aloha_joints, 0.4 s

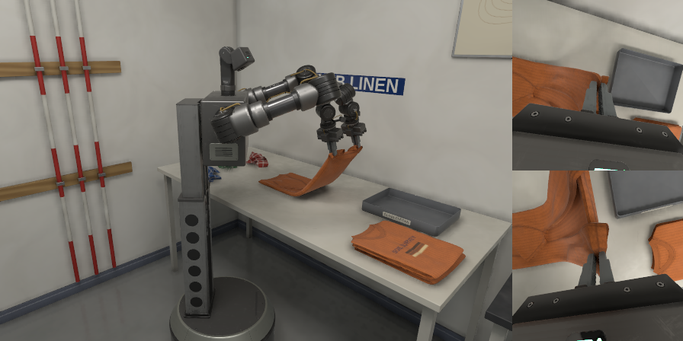R joints 113 3 -103 99 -67 4 -36, 530 24 291, 27 17 -95, 68 -73 6, 8. L joints 114 5 -122 73 -73 9 19, 675 163 292, 33 22 -92, 68 -73 6, 6. Torso joints 780. Base. Camera 195 -1554 736, -1 95 -32, 100 2 1
[1.995, 0.086, -2.137, 1.276, -1.267, 0.151, 0.336, 0.06, 1.966, 0.058, -1.792, 1.731, -1.174, 0.068, -0.628, 0.07, 0.780, 0.000, 0.000, 0.000]

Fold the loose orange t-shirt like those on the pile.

[2.054, 0.270, -2.083, 1.525, -1.229, 0.088, 0.389, 0.07, 2.052, -0.085, -1.800, 1.711, -1.223, 0.129, -0.504, 0.07, 0.779, 0.000, 0.000, 0.000]
